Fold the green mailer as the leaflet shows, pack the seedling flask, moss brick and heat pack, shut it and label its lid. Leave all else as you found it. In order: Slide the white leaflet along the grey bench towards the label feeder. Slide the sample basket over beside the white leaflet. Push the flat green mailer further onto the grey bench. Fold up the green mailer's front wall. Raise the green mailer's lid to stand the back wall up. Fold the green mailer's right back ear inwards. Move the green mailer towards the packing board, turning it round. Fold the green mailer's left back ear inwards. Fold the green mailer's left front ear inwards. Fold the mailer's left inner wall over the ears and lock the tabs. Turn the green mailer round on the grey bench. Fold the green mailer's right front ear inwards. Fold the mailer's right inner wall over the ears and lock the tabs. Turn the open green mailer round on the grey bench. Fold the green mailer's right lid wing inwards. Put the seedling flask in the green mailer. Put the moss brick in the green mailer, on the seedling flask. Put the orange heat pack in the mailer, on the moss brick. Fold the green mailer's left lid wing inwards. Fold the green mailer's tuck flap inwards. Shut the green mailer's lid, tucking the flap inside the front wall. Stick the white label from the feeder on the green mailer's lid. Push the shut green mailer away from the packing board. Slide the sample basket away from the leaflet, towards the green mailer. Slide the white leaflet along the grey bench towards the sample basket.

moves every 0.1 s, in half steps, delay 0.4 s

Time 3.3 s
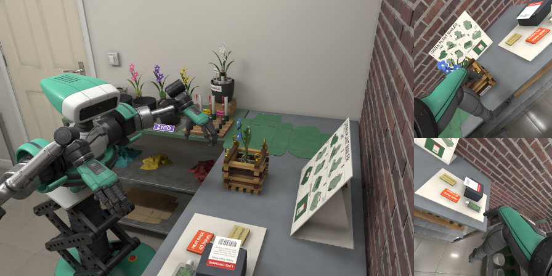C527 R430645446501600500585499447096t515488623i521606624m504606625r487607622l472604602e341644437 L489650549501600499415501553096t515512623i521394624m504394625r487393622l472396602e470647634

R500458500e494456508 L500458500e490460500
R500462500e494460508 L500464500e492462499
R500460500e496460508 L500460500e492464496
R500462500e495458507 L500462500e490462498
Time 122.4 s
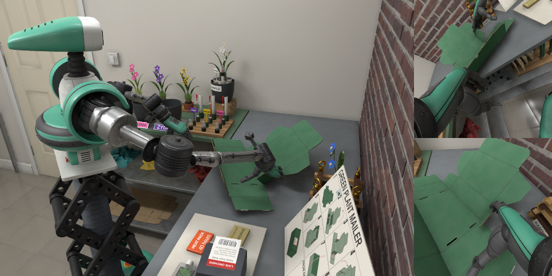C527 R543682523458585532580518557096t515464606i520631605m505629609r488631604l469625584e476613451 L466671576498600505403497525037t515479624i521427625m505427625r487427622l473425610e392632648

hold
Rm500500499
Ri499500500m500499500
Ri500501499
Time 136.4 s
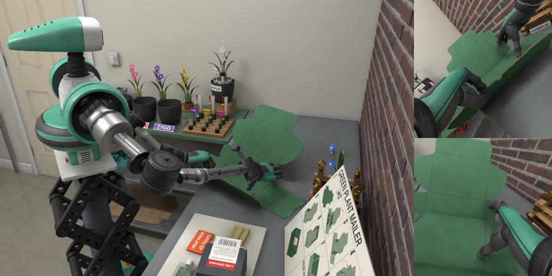C527 R543686527483586548586489550096t500499622i521630607m504632607r488631604l469625584e467622444 L500685541537591520420542457000t517460624i521447625m508450625r488454621l472451609e415652592

R488508507500516500500 L501504502
R482508512500526497500 L500506500
R476510515502530496500
R476510517503530495500
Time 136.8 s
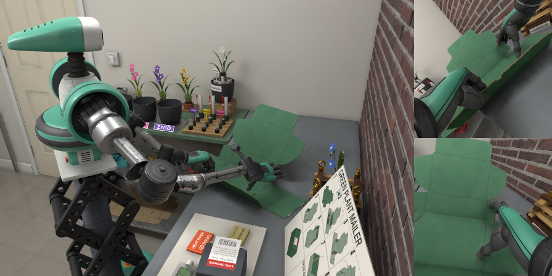C527 R544686527483586548586489550096t500499622i521630607m504632607r488631604l469625584e464629445 L500685540537591519420541457000t516460624i521447625m504450625r488454621l472451609e415651592

R475514520503530495500i497501499m501495503
R480514519505528493500
R485516513504520489500
R492518506504512486500e465546508
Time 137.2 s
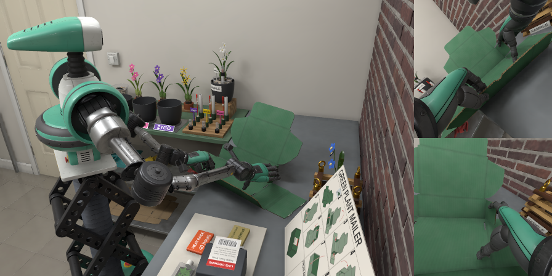C527 R540687529495586550593486534096t500499622i522630608m504632607r488631604l469625584e461628442 L500685540537591519420542457000t516460624i521447625m506450625r488454621l472451609e415651592

R500518503505506483500
R501516502503502485500i498502498
Rt500497499
Rt499497499m502497501
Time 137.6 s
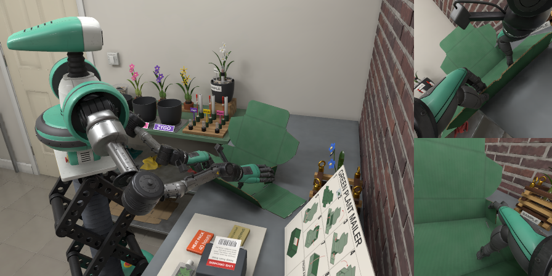C527 R537689532510585552596478518096t500499622i522629608m504633607r488631604l469625584e454636441 L500685540537591519420542457000t516460624i521447625m506450625r488454621l472451609e415651592

Rt498496499
R501512502
hold
Lt498479491i499513494m499505497r500501500
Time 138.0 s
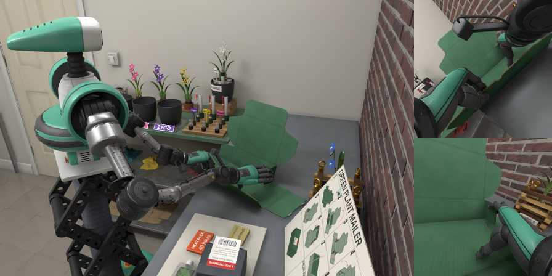C527 R538690532517583553594470516096t501497622i521628608m504631608r488631604l469625584e450641442 L500685540537591519420542457000t516460624i521447625m506450625r488454621l472451609e415651592

Lt500501500i500501500m500501500r500501500
Li500499500m500499500r500499500l500499500
L504504502t499501500i499498500m501498500r500498500l500498500
Lt499500500i500497500m501497500r500497500l500497500
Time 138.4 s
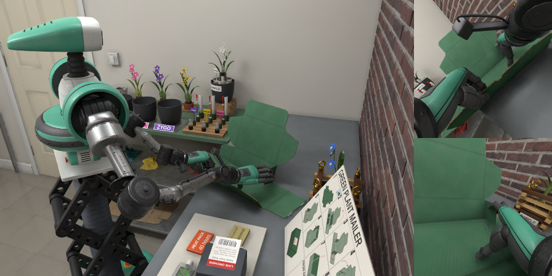C527 R538690532517583553594471516096t501497622i521628608m504631608r488631604l469625584e450640442 L500685540537591519420542457000t516460624i521447625m506450625r488454621l472451609e415652592

Lt499501499i500497500m501497500r500496500l500496500
Lt499508499i500491500m500489500r500487500l499486501
Lt499515499i500487500m499486500r500481501l501485500
Lt499515500i500486500m498485500r500479501l500484500
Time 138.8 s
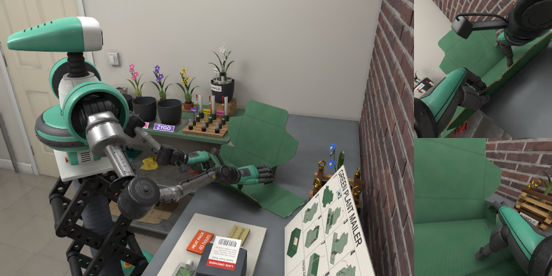C527 R538690532516583553594471516096t502497622i521628608m504631608r488631604l469625584e450640442 L500686540537591519420541457001t516463624i521445625m506449625r488453621l472450609e415652592

Lt500509500m498489500l499487500
Lt500503501l500491500
hold
hold
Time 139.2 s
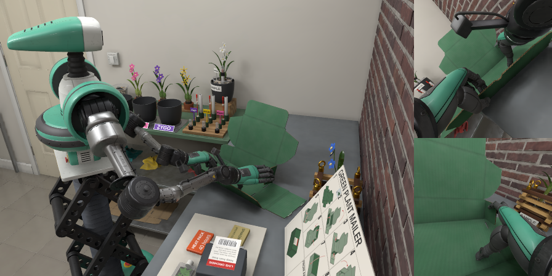C527 R538690532516583553594471516096t502496622i521628608m504631608r488631604l469625584e450640442 L500686541536591519420541457023t515474624i521434625m506436625r487437621l472436610e415652592

hold
hold
hold
L488472492
L476444489
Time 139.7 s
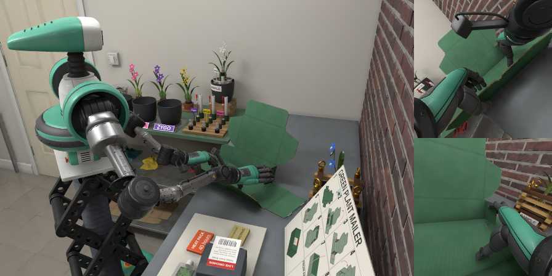C527 R538690532516583553594471516096t502496622i521628608m504631608r488631604l469625584e450640442 L500686541537591519420541457036t515479625i522428625m504428625r487427622l472425610e415652592

L458430503
L447438530500502503500e496498549
L445456556500512510500e492494584
L449476567501524517500e480492602
L458492568501532520500e467492602
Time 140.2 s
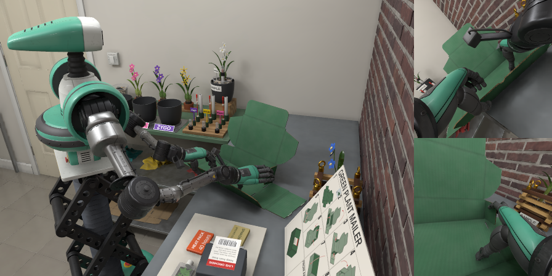C527 R538690532516583553594471516096t502496622i521628608m504631608r488631604l469625584e450640442 L497679539537591519420541457036t515479625i522428625m504428625r487427622l472425610e415651592

L464498563502534522500e462490596
L467500561502534522500e460486590
L466500559501534523500e456482585
L467498558499534521500e453476582
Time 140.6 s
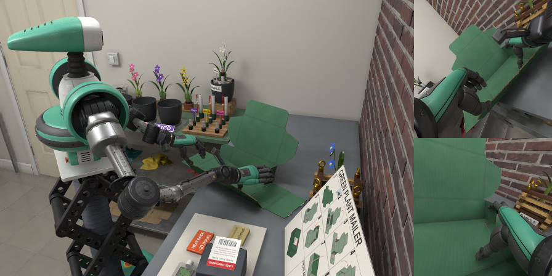C527 R538690532516583553594471516096t502496622i521628608m504631608r488631604l469625584e450640442 L485671549532594515413535466036t515479625i522428625m504428625r487427622l472425610e413651607

L467498558499534521500
L468500559499534521500
L467500558499534521500
L467500558499534521500
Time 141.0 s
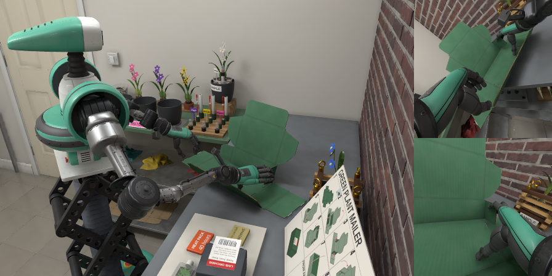C527 R538690532516583553594471516096t502496622i521628608m504631608r488631604l469625584e450640442 L478671561521597509403521489036t515479625i522428625m504428625r487427622l472425610e404648625

L467500558501534523500
L467500558502534522500
L469500557501534520500
L469500557499534521500
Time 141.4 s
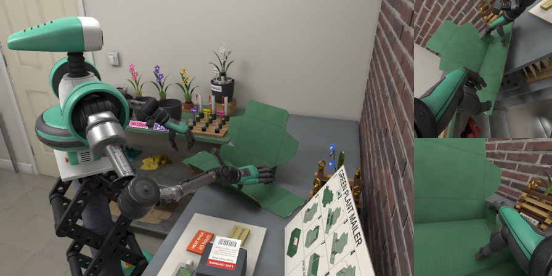C527 R538690532516583553594471516096t501496622i521628608m504631608r488631604l469625584e450640442 L470670572508600506401507513036t515479625i522428625m504428625r487427622l472425610e394642640

L471500552499530521500
L479500535499520514500
hold
hold
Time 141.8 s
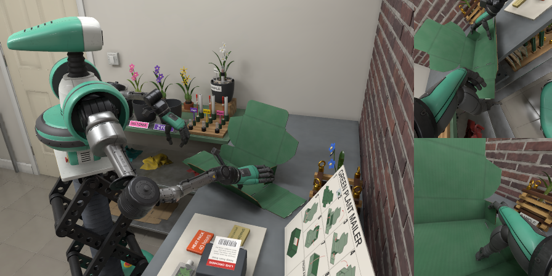C527 R538690532516583553594471516096t502496622i521628608m504631608r488631604l469625584e450640442 L463670584495600506407493537036t515479625i522428625m504428625r487427622l472425610e385634650

hold
hold
hold
L502502499
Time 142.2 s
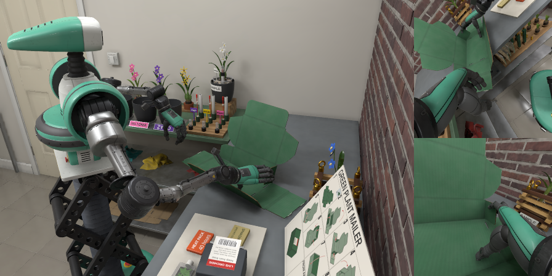C527 R538690532516583553594471516096t501496622i521628608m504631608r488631604l469625584e450640442 L459670590488599506413487548036t515479625i522428625m504428625r487427622l472425610e380629654

hold
L502502499
hold
hold
Li499484500m500486501r500511500l500514500
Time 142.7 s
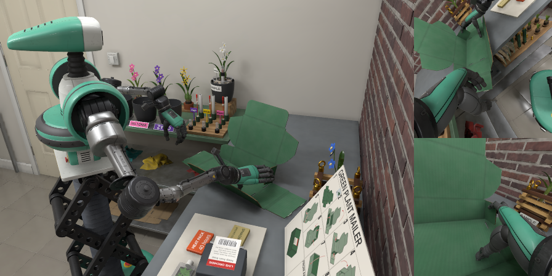C527 R538690532516583553594471516096t501496622i521628608m504631608r488631604l469625584e450640442 L459670590488599506413486547036t515479625i522428625m504428625r487427622l472425610e381629653

Li499486501m500482503r500517495l500516499
Li500481500m500481502r500517494l502516498
Li502482498m500481500r501516493l505514496
Li503482497m501481499r502515491l505513495
Li502482495m501481497r502514491l505513494
Li502482493m500481495r502513490l505512493
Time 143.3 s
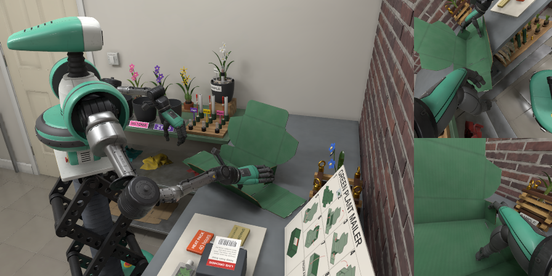C527 R538690532516583553594471516096t501496622i521628608m504631608r488631604l469625584e450640442 L459671590488599506413486547048t515479625i521416626m504416626r487437621l472436610e381630653

Li501483492m500481494r501512489l505511492
Li501484491m500482492r502511488l504511491
Li501485491m500482491r501510488l504508492
Li501487490m500483489r501506490l504505493
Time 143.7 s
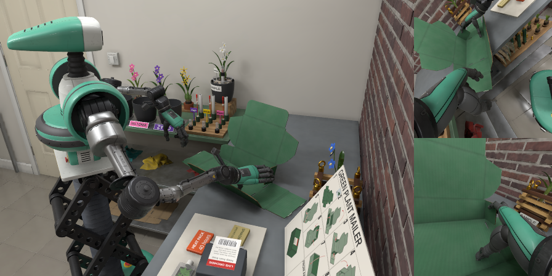C527 R538690532516583553594471516096t501496622i521628608m504631608r488631604l469625584e450640442 L459671590488599506413486547071t515479625i523394623m505392626r489457610l477453604e381630653

Li501490491m500487492r500503492l503502495
Li501492492m500491494r500501494l503501495
L515508519501508502500i501491491m500494496r500500494l503500496
L542522551503522503500m500494496r500500494l503500495
